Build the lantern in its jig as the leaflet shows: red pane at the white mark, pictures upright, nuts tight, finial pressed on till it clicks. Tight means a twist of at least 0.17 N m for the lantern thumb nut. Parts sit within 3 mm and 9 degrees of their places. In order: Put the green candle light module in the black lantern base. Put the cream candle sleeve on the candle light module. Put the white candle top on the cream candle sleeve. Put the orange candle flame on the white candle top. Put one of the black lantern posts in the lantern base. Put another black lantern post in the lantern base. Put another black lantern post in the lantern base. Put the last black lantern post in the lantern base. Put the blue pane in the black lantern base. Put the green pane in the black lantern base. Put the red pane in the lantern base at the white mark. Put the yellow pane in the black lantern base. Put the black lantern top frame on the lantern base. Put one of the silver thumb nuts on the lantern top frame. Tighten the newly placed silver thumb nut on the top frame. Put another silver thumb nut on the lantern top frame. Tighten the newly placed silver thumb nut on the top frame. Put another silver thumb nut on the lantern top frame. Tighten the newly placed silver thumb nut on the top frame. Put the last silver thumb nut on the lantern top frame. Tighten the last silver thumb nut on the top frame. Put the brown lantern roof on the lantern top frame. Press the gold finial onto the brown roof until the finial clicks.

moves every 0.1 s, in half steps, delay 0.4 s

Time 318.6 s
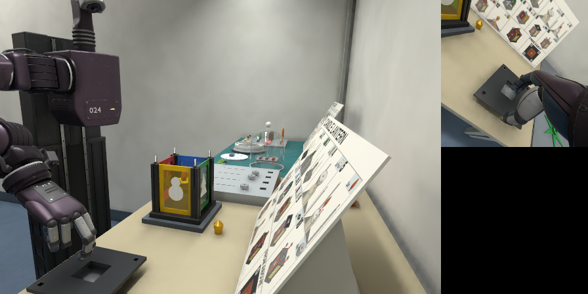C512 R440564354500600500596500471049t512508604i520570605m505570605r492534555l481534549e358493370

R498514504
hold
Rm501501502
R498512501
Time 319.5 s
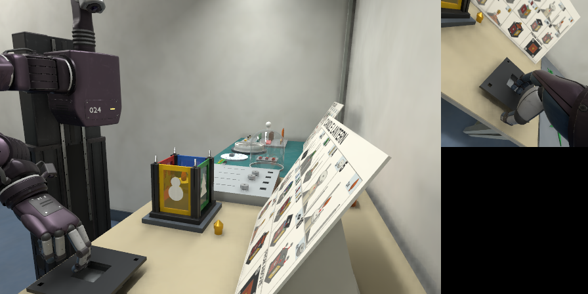C512 R438570354502600499595498468049t512508604i520570605m505569604r492534555l481534549e357494370

R516482502503498505500
R516504502502496503500m499499499
R510528501e524502494
R503536501e523504495
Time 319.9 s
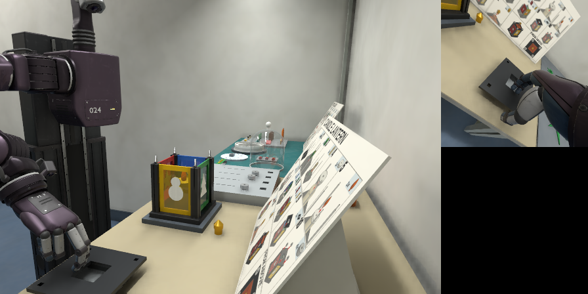C512 R438568354501600500595499468049t512508604i520570605m506571607r492534555l481534549e357494370

R501526502m500500499
R499514503
hold
hold
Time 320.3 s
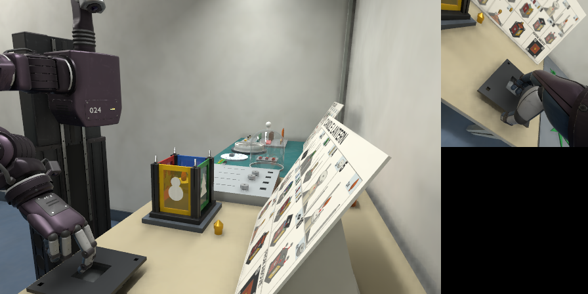C512 R440571354498600501595502470049t512508604i520570605m505570606r492534555l481534549e360494369

hold
R501494502
R502488503499500498500
R502488503
R501494502499500498500
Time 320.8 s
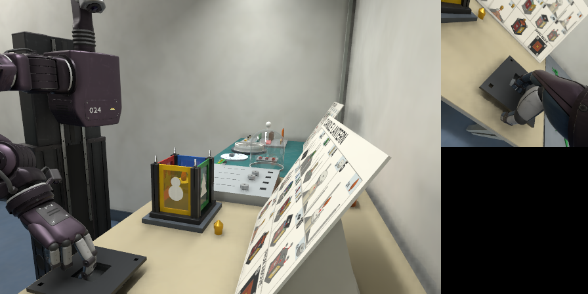C512 R440573354499600501595502470049t512508604i520570605m505570605r492534555l481534549e362494369

hold
hold
hold
Rt500506500i500495500m500495500l501499501
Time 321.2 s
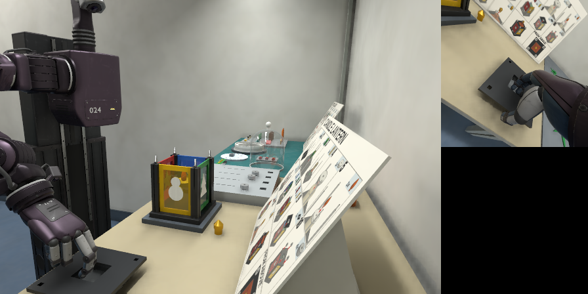C512 R440572354499600501595501470049t512508604i520570605m505570605r492534555l481534549e361494369

hold
Ri500495500m500495500
Rt500504500i500495500m500495500
Rt500499500i500495500m500495500
Rt500505500i500498500m500498500
Rt501517497i499494499m500494498r500500498l500500498
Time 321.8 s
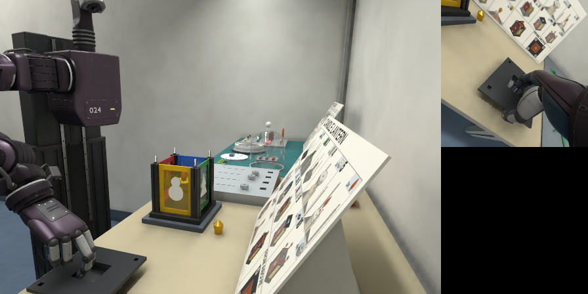C512 R440572354500600500595500470040t513513604i520566605m505566605r492534555l482533550e361494369

Rt503529492i499489497m500490496
Rt503530491i498487497m500487496r500500497l501500498
Rt503530490i498484496m499485495l501500498
Rt503529491r500500498
Rr500500498l500500498
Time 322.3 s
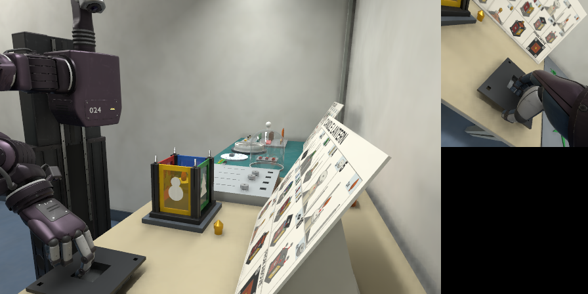C512 R440572354500600500595500470037t512514604i520563605m505564605r492534555l482533550e361494369

Rr500500498l500500498
R499494503
R501474504t502529491r500500498l500500498
R501448504
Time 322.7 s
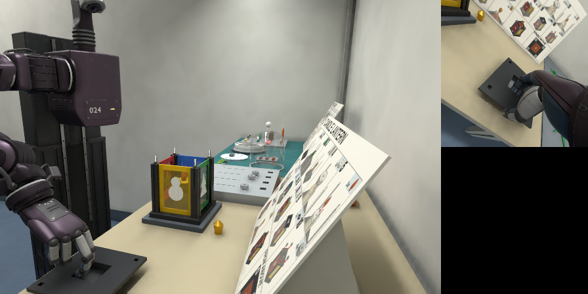C512 R440572354500600500595500470035t513516604i519564605m505564605r492534552l483533547e361494369

R503422508
R507404514r500501498l500501499
R513396527
R519398543
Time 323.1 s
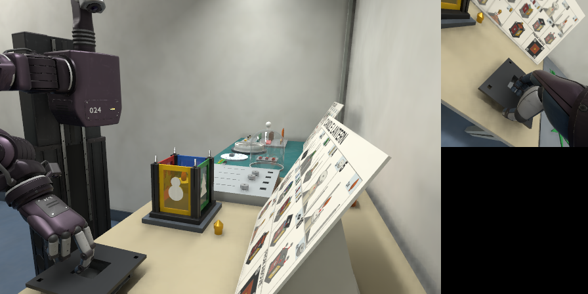C512 R440569354500600501595501470035t513516604i519564605m505563605r492534550l482533545e360494369

R527408559
R534424573
R540442586r499501499l500501499e538472492
R544456596e551466490
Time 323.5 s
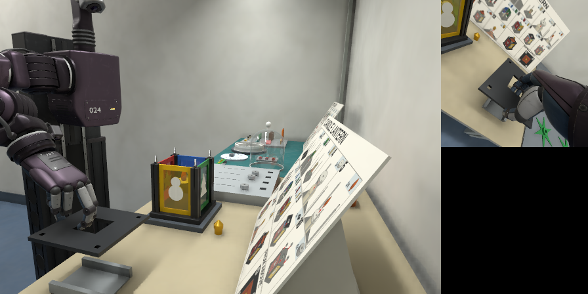C512 R442550358500600500595500470035t512516604i519563605m505563605r492534548l482534543e355490370

R544470600
R546480604
R546486604500498500500
R546486604
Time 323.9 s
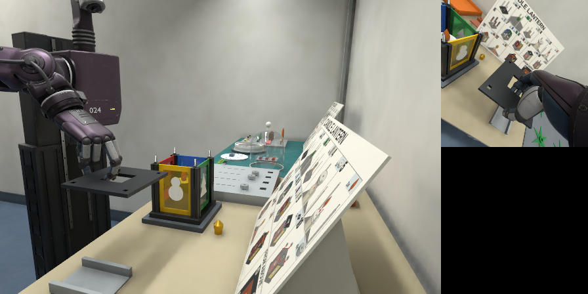C512 R449536373500600500595500470035t512516604i519563605m505563605r492535547l482534543e359486370

R545486605
R545486605e606468516
R543488599e604468523
R539490589e596474530
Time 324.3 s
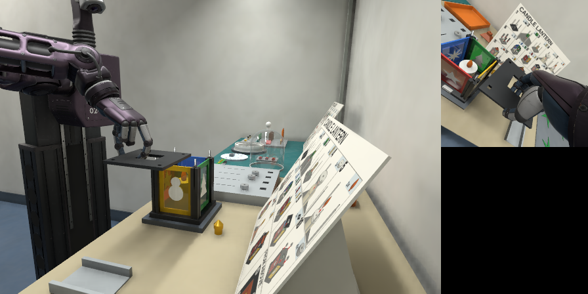C512 R458532393499600500595501470035t512516604i519563605m505564605r491535547l482535542e374480368

R530506571e575480527
R519520547e554486524
R510522522e527492511
R503514508
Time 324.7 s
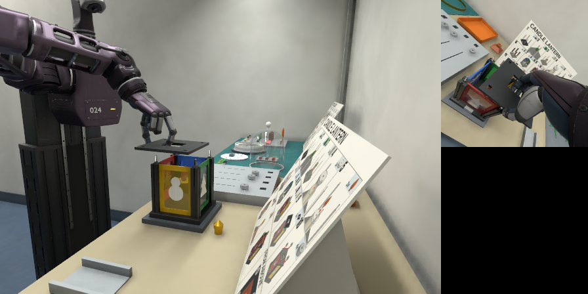C512 R467530413499600500595501470035t512516604i519563605m505563605r491535547l482535542e395474371

R499506503
hold
R499500503
hold
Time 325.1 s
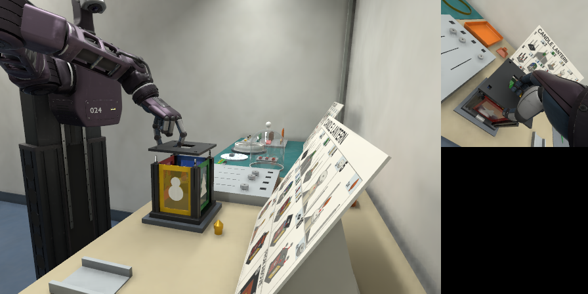C512 R470533421499600500595501470035t512516604i519563605m505563605r491535547l482535542e408471376

hold
R498500501
R498504501502498499500
R498508501502498496500t501529491r500501500
R498510501
R499510503
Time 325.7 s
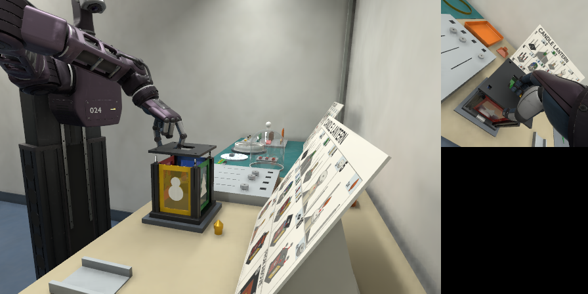C512 R470534421499600500595501470035t512516604i519563605m505563605r491535547l482535542e408471376

R499510503
R499512503
R499512503
R499510503
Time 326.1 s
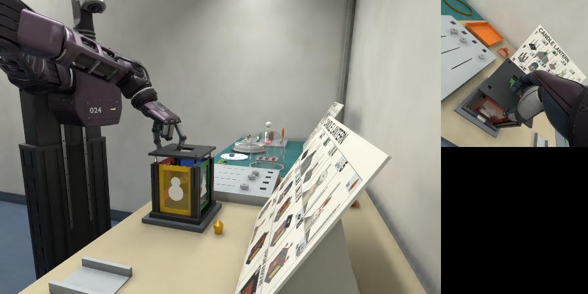C512 R470535421501600501596499471035t511516604i519563605m505564605r491536547l482535542e407473375

R499510503
R499510503
R499510503
R499498503
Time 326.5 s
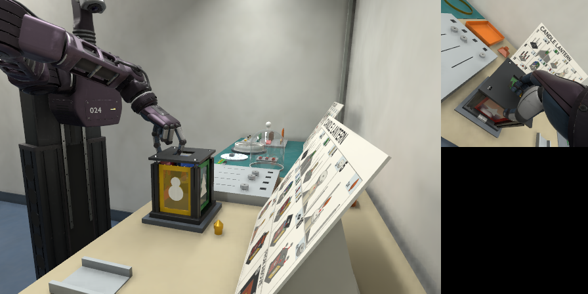C512 R470538421501600501596499471035t511516604i519563605m505564605r491536547l482535542e407475375

hold
hold
Rt504529491
hold
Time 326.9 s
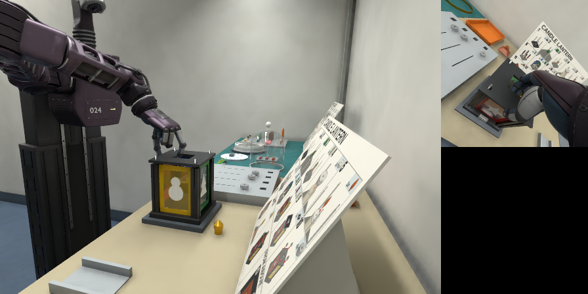C512 R470539421501600501596499471035t511516604i519563605m505564605r491536547l482535542e408476374

hold
hold
R501498502500502500500
R499498503500504500500
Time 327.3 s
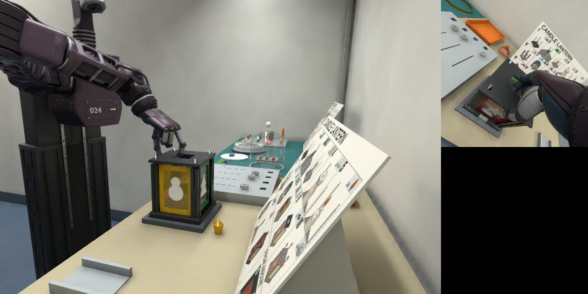C512 R470539421501600501596499471035t511516604i519563605m505564605r491536547l482535542e408476374

hold
R501498504502500499500
R499500503
hold
hold
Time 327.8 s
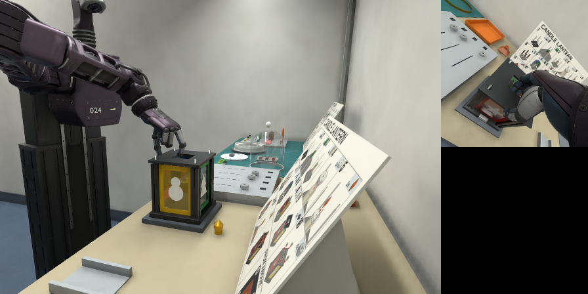C512 R470539421501600501595500470035t512516604i519563605m505564605r491536547l482535542e408476375

R501500502498504501500
hold
R502502503500504500500
R501502504
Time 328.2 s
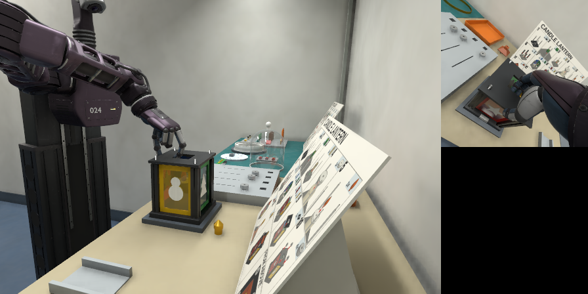C512 R470539421501600502595499470035t512516604i519563605m505564605r491536547l482535542e408476374

hold
R498500504500498500500
R497500502500496500500
R497500499500496500500
